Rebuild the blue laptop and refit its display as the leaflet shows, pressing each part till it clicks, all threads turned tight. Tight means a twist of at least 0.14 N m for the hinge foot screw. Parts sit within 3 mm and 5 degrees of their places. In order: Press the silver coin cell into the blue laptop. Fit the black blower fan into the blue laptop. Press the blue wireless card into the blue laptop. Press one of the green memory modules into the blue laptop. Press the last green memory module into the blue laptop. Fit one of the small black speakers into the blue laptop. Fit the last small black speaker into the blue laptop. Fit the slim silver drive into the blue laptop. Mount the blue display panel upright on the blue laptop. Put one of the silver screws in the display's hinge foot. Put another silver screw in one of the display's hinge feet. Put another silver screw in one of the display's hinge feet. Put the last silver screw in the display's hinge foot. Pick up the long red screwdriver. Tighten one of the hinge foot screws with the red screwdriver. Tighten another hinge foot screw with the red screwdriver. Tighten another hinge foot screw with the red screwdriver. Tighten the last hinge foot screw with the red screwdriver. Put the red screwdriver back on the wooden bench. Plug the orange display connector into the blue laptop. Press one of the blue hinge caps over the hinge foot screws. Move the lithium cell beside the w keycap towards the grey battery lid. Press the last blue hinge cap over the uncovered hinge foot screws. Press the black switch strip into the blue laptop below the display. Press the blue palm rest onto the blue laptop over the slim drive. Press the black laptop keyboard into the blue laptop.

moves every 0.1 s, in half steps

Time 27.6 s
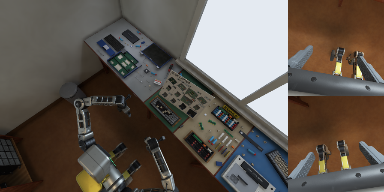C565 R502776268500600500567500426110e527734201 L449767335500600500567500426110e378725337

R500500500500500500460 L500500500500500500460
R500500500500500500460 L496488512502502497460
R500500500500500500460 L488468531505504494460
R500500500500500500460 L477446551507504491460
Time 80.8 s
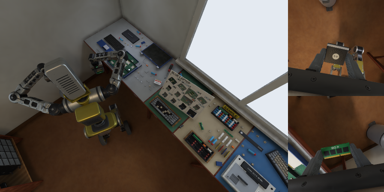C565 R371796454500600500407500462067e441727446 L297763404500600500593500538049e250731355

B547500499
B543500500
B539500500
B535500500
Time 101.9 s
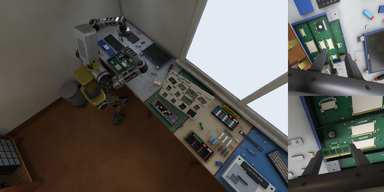C565 R447800479500600500433500574067e484728416 L441752516500600500597500525045e374719530

R452500608501502498500e443514598 L481436549500458500500e474452487
R455508597e441518586 L484448539500466500500e484462488
R472526567e458524559 L490464528500476500500e489472488
R487544533e479528529 L495474519500484500500e493478489
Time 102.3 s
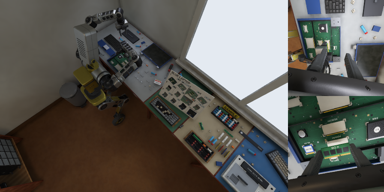C565 R439804497500600500434500575067e473732434 L438742524500600499588500547045e369710527

R500534510 L498488509502492501500
hold
R503502500
L500500500
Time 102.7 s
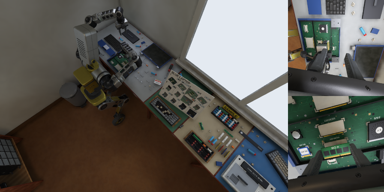C565 R439807497500600500434500575067e472734435 L438741525499600500587501549045e369708526

hold
hold
R500516500
R500530500499500502500
R500530500
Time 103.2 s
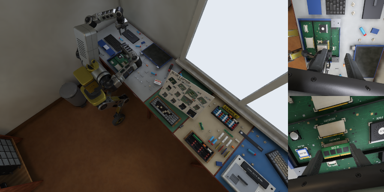C565 R439810497500600500434500575067e472736436 L438741525499600500588501548045e369708526

R500518500
R500514500
R500514500
hold
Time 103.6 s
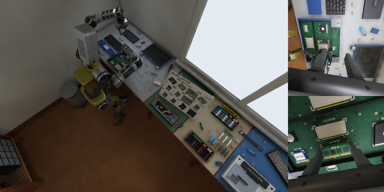C565 R439814497499600500434500575067e472739436 L438741525499600500588501548045e369708526

R500502500500500500510
R500502500500500500507
hold
hold
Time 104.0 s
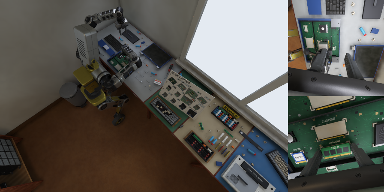C565 R439814497499600500434500575074e472739436 L438741525499600500588501548045e369708526

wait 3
R500492500
R500484500
hold
R500496500
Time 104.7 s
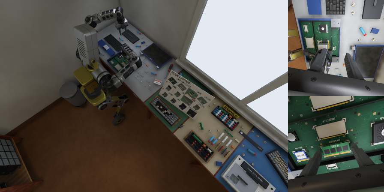C565 R439812497500600500434500575074e472738436 L438741525499600500588501548045e369708526

hold
R500500500500500500460
R502500501500500500460
R502500501500500500460
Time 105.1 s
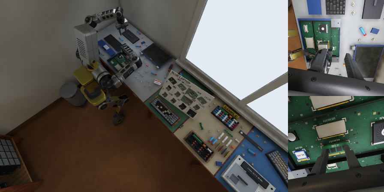C565 R439812497500600500434500575034e472738436 L438741525499600500588501548045e369708526

R500500500500500500460
hold
hold
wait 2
R500502500
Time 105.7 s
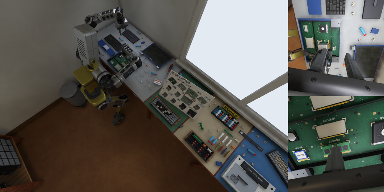C565 R439812497500600500434500575000e472738436 L438741525499600500588501548045e369708526

R500508500
R500510500
R500506500
hold
R500502500
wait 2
R500508500
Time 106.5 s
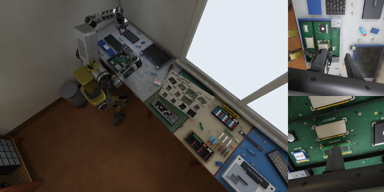C565 R439813497500600500434500575000e472739436 L438741525499600500588501548045e369708526

R500514500
R500520500
R500526500e496508505
R500532500
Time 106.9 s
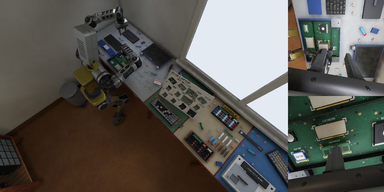C565 R439813497500600500434500575000e472738436 L437741524500600500588500548045e369708526

R500536500
R500536500
hold
R500528500
R500518500
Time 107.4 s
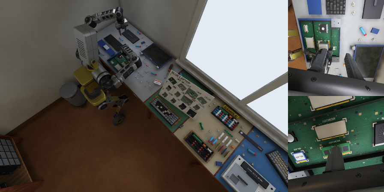C565 R439814497500600500434500575000e472738436 L437741524500600500588500548045e369708526

R500510500
R500504500
R502502501
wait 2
R502488501
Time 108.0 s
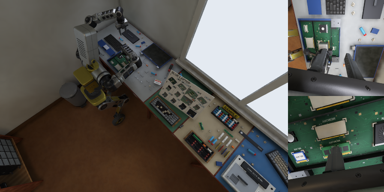C565 R439814497500600499434500575000e472738436 L438741525499600500588500548045e369708526

R502470501
R504448495
R512438484e513460477
R538450459e533462452
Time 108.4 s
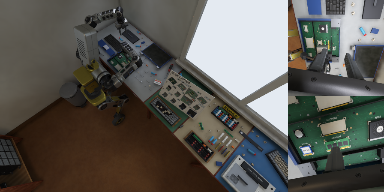C565 R441804496500600500434500575000e473733434 L438741525499600500588501548045e369708526

R558470434e551472426
R572484419e557484412
R575488416e552486406
R575490416
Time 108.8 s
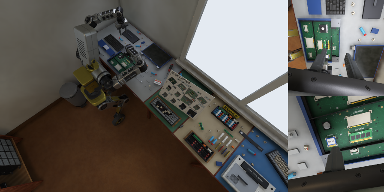C565 R453799483500600500434500575000e485728416 L438741525499600500588501548045e369708526

R573490418
R571490421
R566490427e520496411
R553492440
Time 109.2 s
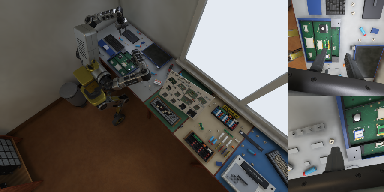C565 R470797464499600500434500575000e491728396 L438741525499600500588501548045e369708526

R538494456
R520498478
hold
R500500500500500500500
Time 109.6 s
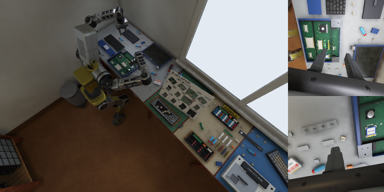C565 R475796458500600500434500575000e492728389 L438741525499600500588501548045e369708526

R500500500
hold
hold
B499500504
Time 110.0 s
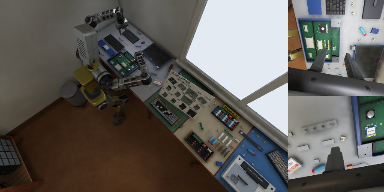C565 R475796458499600500434500575000e492728389 L438741525499600500588501548045e369708526

B498500512
B496500521
R499500502 B494500529
B492500536
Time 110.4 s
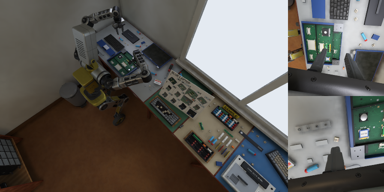C565 R471796463499600500429500570000e492728394 L429741528499600500584501554045e362708525

L497500500 B491500544
B490499551
R499500502 B489499557
B488499563
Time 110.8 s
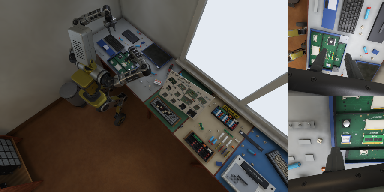C565 R461796473499600500420500560000e491728409 L410741531499600500576501565045e343708519

B486499569
R499500502500498500500 L499500502 B485499574
B485499577
B485499580
